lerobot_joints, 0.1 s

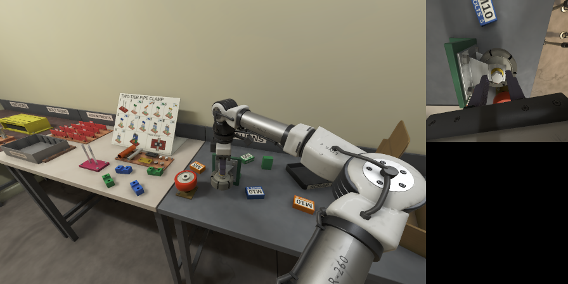R joints 57 113 -83 98 -66 93 137, 730 -29 137, 0 0 -100, -100 5 0, 33. Torso joints 628. Base. Camera 261 1 515, 87 1 -49, 1 -100 0
{"j1.pos": 56.6, "j2.pos": 113.4, "j3.pos": -82.7, "j4.pos": 98.4, "j5.pos": -65.5, "j6.pos": 93.3, "j7.pos": 136.6, "grip.pos": 30, "t1.pos": 627.9, "forward.pos": 0.0, "left.pos": 0.0, "turn_left.pos": 0.0}

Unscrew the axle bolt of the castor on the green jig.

{"j1.pos": 56.6, "j2.pos": 113.4, "j3.pos": -82.7, "j4.pos": 98.4, "j5.pos": -65.6, "j6.pos": 93.3, "j7.pos": 136.5, "grip.pos": 0, "t1.pos": 627.9, "forward.pos": 0.0, "left.pos": 0.0, "turn_left.pos": 0.0}
